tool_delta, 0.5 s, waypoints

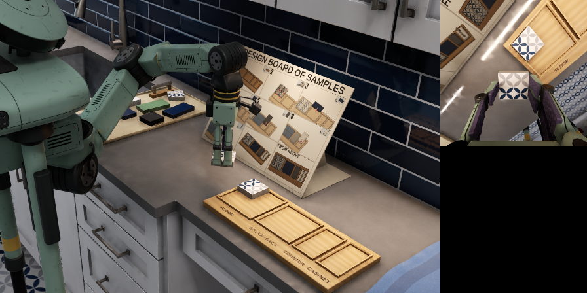R 27 663 1255, 0 100 1, -13 1 -99, 55. Base. Camera 1681, 1 46 89, 100 -3 0

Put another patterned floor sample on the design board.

R608564519500501581490 B500500500
